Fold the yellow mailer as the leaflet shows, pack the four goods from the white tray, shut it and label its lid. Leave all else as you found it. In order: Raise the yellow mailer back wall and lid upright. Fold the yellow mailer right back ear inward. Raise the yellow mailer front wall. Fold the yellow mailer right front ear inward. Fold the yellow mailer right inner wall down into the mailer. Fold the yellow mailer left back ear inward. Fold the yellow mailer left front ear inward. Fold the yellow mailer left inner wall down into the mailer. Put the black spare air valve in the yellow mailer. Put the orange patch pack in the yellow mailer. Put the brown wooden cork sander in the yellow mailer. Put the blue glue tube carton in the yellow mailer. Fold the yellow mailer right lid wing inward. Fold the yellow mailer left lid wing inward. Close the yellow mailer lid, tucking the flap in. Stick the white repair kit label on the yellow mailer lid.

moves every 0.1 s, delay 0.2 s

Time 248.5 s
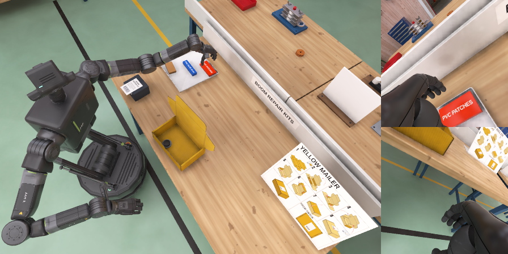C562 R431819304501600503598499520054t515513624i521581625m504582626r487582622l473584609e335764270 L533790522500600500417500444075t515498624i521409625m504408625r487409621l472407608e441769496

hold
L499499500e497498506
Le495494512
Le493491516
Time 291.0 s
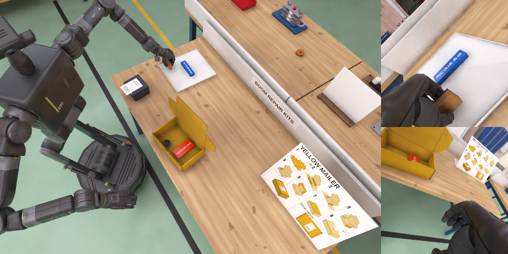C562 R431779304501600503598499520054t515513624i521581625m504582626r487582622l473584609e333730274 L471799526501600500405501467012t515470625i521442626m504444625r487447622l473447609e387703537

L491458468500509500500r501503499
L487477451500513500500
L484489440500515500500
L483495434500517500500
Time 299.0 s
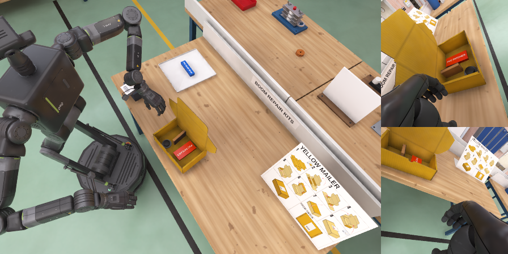C562 R431780303501600503598499520054t515513624i521581625m504582626r487582622l473584609e333730274 L455780425501600500412501547050t515486624i521421626m504420625r487420622l473418609e430704510

L488500566500484501500
L501500562500484500500
L518500558500484500500
L534500552501484500500
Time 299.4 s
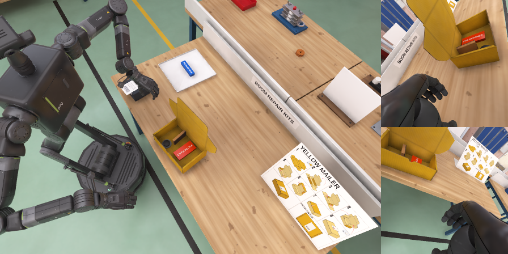C562 R431780304501600503598499520054t515513624i521581625m504582626r487582622l473584609e333730274 L447780454501600500403501524050t515486624i521421626m504420625r487420622l473418609e403704531

L547499548500484501500
L552500546500484501500
L554500547500484500500
L553500548501484499500
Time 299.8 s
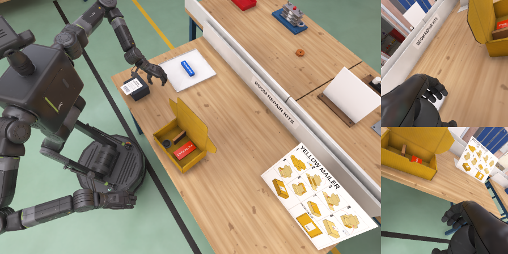C562 R431780304501600503598499520054t515513624i521581625m504582626r487582622l473584609e333730274 L462780474500600500400500502050t515486624i521421626m504420625r487420622l473418609e395703535

L550500550501484499500
L547502552501484500500e514498495
L545503554500483500500e517497493
L544503556500483499500
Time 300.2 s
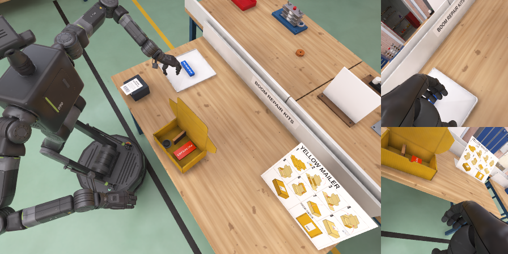C562 R431780304501600503598499520054t515513624i521581625m504582626r487582622l473584609e333730274 L480781492500600500402500483050t515486624i521421626m504420625r487420622l473418609e397703534

L540504554501484499500
L538505553501485499500
L530511542501488499500
L518519525501493500500
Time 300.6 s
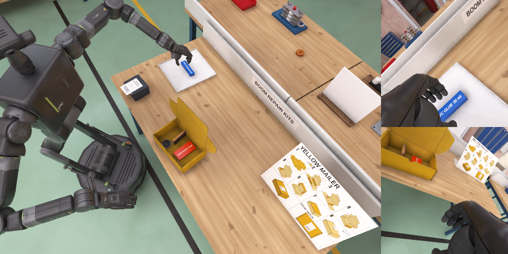C562 R431780304501600503598499520054t515513624i521581625m504582626r487582622l473584609e333730274 L498783517500600500409500459050t515486624i521421626m504420625r487420622l473418609e407703529

L506520510501497500500
L501511502
L499502500
hold
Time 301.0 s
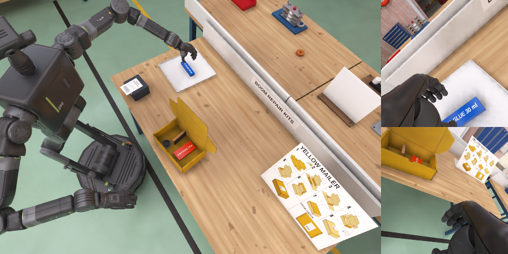C562 R432780304501600503598499520054t515513624i521581625m504582626r487582622l473584609e333730274 L503789524500600500412500453050t515486624i521421626m504420625r487420622l473418609e412705526

hold
hold
hold
L500516499
L500532499e512510490
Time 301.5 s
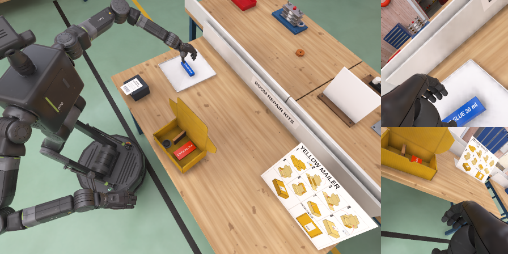C562 R431780304501600503598499520054t515513624i521581625m504582626r487582622l473584609e333730274 L503789524500600501412500453050t515486624i521421626m504420625r487420622l473418609e412705526

L499541499e517513486
L500535500
L500528500
L499521499
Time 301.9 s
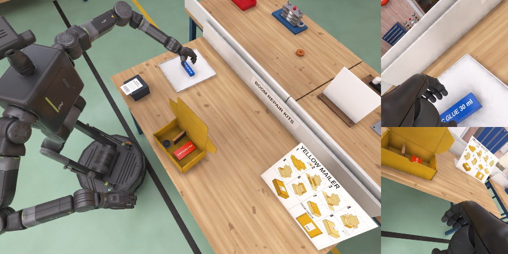C562 R431779304501600503598499520054t515513624i521581625m504582626r487582622l473584609e333730274 L503801523500600501412500453050t515486624i521421626m504420625r487420622l473418609e417709521

L500512499
L499504500
hold
hold
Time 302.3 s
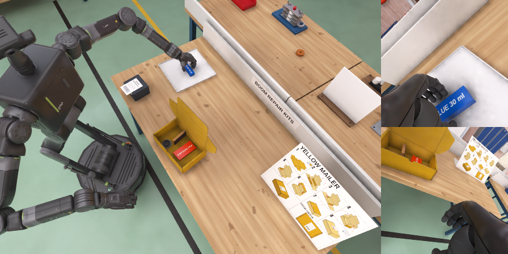C562 R431780304501600503598499520054t515513624i521581625m504582626r487582622l473584609e333730274 L503809523500600501412500453050t515486624i521421626m504420625r487420622l473418609e419713519

hold
hold
L500498500
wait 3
Lt500495500i500505500m500505500r500505500l500506500
L499498500
Li500505500m500505500r500505500l500506500
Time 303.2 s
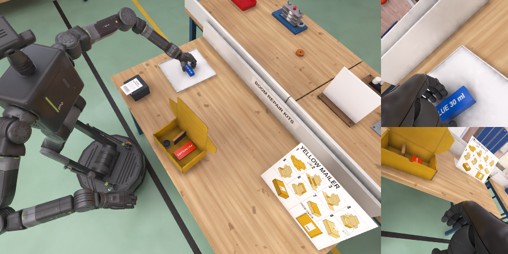C562 R431780304501600503598499520054t515513624i521581625m504582626r487582622l473584609e333730274 L503809523500600501412500453049t515485624i521422626m504421625r487421622l473419609e419713519

Lt500496500i500506500m500505500r500505500l500506500
Li500506500m500505500r500505500l500505500
Lt500496500i500506500m500505500r500505500l500505500
Lt500496500i500506500m500505500r500505500l500505500
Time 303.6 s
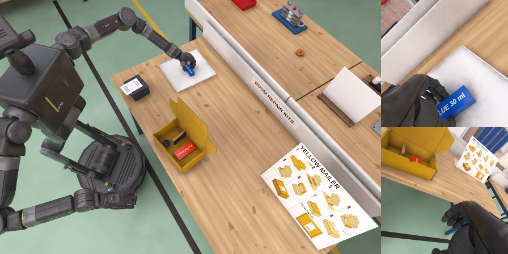C562 R431780304501600503598499520054t515513624i521581625m504582626r487582622l473584609e333730274 L503809524500600501412500453036t515480624i521429626m504428625r487428622l473428609e419712519

Lt500496500i500506500m500505500r500505500l500505500
Lt500501500i500501500m500505500r500505500l500505500
Lt500498499i500503499m500501499r500507500l500505500
Lt501492499i500505499
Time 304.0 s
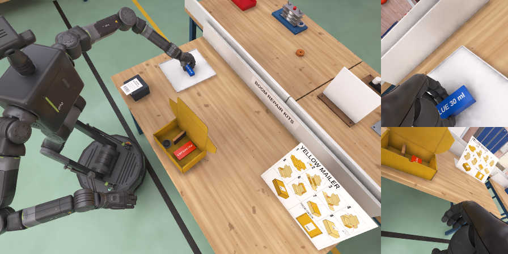C562 R431780304501600503598499520054t515513624i521581625m504582626r487582622l473584609e333730274 L503809524500600501412500453031t515479625i521433626m504433626r487434622l473434609e419712519

Lt501486498i500506498m500500499r500501500
Lt501485497i500506498m500502499r500502499
hold
Lt500488497i499507498
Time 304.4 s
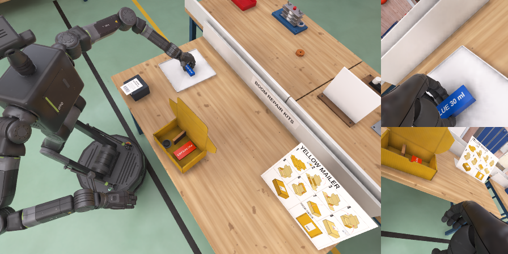C562 R431780304501600503598499520054t515513624i521581625m504582626r487582622l473584609e333730274 L503809523500600501412500453030t516478624i521433626m504434625r487436622l473437609e419712519

L500499499
hold
hold
hold
hold
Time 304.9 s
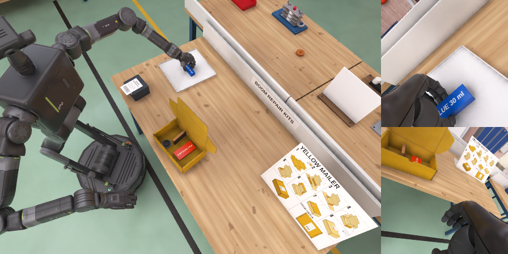C562 R431780304501600503598499520054t515513624i521581625m504582626r487582622l473584609e333730274 L503809523500600501412500453029t516478624i521433625m504434625r487436622l473437609e419712519

L499490500t498488498
L499478500
L500461500
L498449497
L493447490500503500500
L486455481499506500500
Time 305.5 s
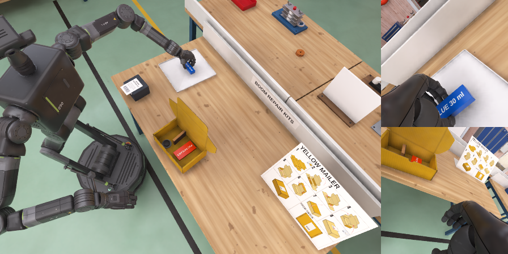C562 R432780304501600503598499520054t515513624i521581625m504582626r487582622l473584609e333730274 L503799523500600501412501453029t515478624i521433625m504434625r487436622l473437609e414707524

L476470467500510500500
L468482455500513500500
L462490448500515501500
L461493448499515501500
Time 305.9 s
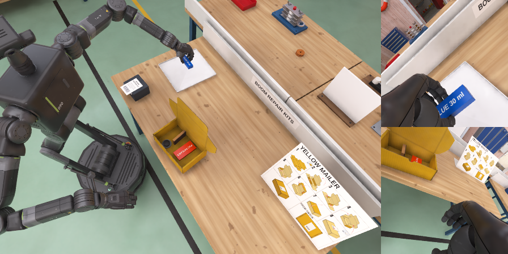C562 R431780304501600503598499520054t515513624i521581625m504582626r487582622l473584609e333730274 L496783514501600501408501461029t515478624i521433625m504434625r487436622l473437609e404703531

L459495448499515501500
L457497449500515501500
L456497450500515500500
L454498453500514500500
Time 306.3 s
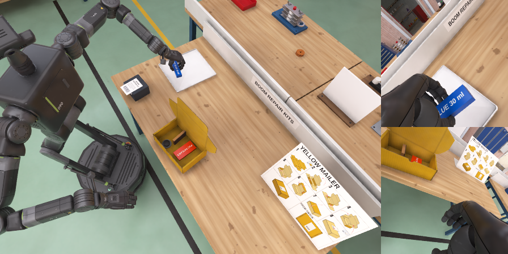C562 R431780304501600503598499520054t515513624i521581625m504582626r487582622l473584609e333730274 L481780493500600501402500481029t515478624i521433625m504434625r487436622l473437609e398703534

L452499455499514501500
L451499456499514501500
L452500457500514501500
L454500456500513501500e512501496
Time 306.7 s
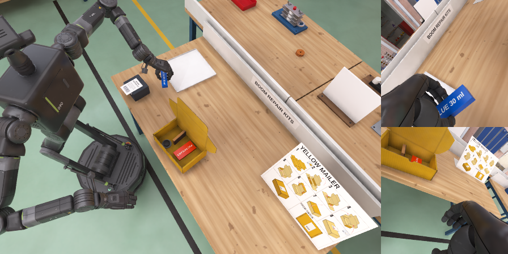C562 R431780304501600503598499520054t515513624i521581625m504582626r487582622l473584609e333730274 L463780474500600501400500501029t515478624i521433625m504434625r487436622l473437609e395703535

L462500453500513501500e525501490
L473499449500514500500e539502480
L486500444500514500500
L496500439499514501500
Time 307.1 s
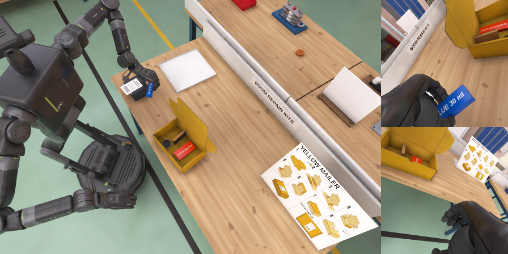C562 R431780304501600503598499520054t515513624i521581625m504582626r487582622l473584609e333731274 L446780456500600501402500519029t515478624i521433625m504434625r487436622l473437609e404704531

L508500438500513501500
L517499439500513501500
L525498443500513500500e542496452
L531497446499513500500e534493454
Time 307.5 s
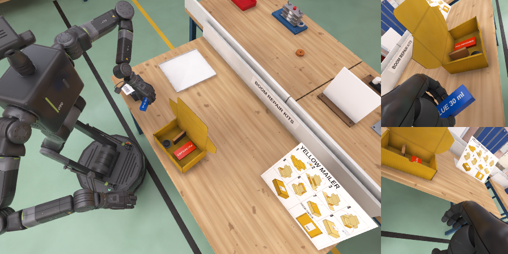C562 R431780303501600503598499520054t515513624i521581625m504582626r487582622l473584609e333730274 L446780432500600501407500537029t515478624i521433625m504434625r487436622l473437609e426706513

L538496449499513499500e528492457
L542497451499513500500e524491457
L545496453500513500500
L546496454500513500500
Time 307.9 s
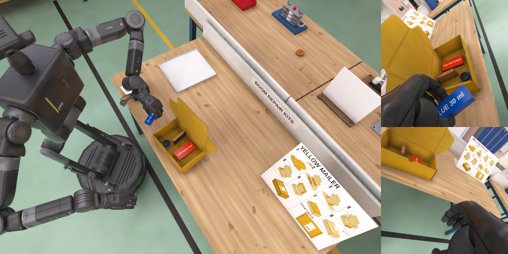C562 R431780303501600503598499520054t515513624i521581625m504582626r487582622l473584609e333730274 L460779410500600501416500554029t515478624i521433625m504434625r487436622l473437609e439703496

L546495454499513499500
L546496454499513499500t498488498i500507499r501504499
L546496454499513499500e510497449
L545496455499512499500e507501447
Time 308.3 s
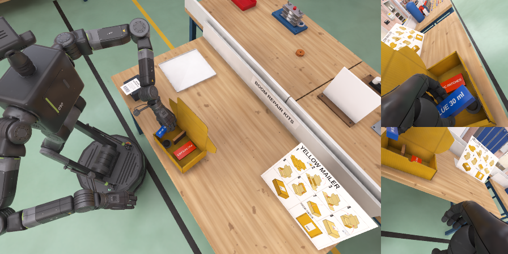C562 R432780303501600503598499520054t515513624i521581625m504582626r487582622l473584609e333731274 L478778391499600501427499568029t515478624i521433625m504434625r487436622l473437609e446700477

L536501466499509499500e504509455
L523508479499506499500
L512507492499503499500
L504504499
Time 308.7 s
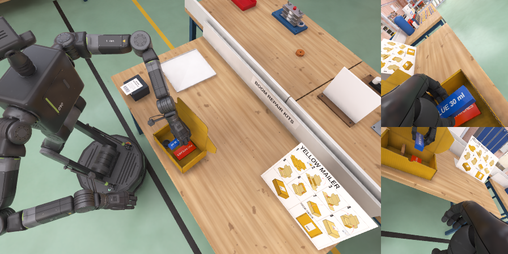C562 R432780303501600503598499520054t515513624i521581625m504582626r487582622l473584609e333730274 L493778375500600501437499578029t514478625i521434626m504434625r487436622l473437609e448701462

L501500502500500500500
L499499502500500500500
hold
L501508502
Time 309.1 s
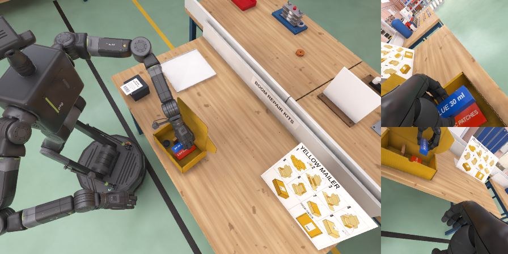C562 R431780303501600503598499520054t515513624i521581625m504582626r487582622l473584609e333730274 L496780373500600500439500579029t514478625i521434626m504434625r487436622l473437609e448704458

L504523504500498500500
L505536505500497500500
L504538505t500487497i500505499e497522490
L502536503
